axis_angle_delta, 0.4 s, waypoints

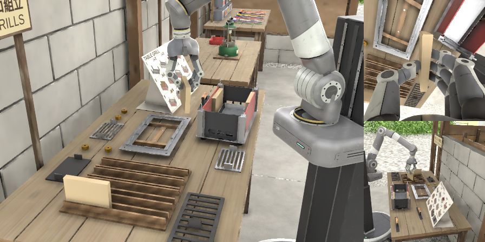R 374 -349 262, -7 2 -100, -98 20 8, 13, tips 0 -18 175, 30 18 177, 0 18 177, -30 18 178. Base. Camera 826 925 724, -30 -86 -41, -95 32 1

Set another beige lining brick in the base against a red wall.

position: -10.0 -6.3 1.7; rotation: 0.00 0.04 -1.00 17.0; gripper: 0.0; thumb: 0.0 2.6 -1.3; index: 0.0 -1.5 -0.5; middle: 0.0 -1.3 -0.5; ring: 0.0 -1.5 -0.5
base: 0.0 0.0 0.0
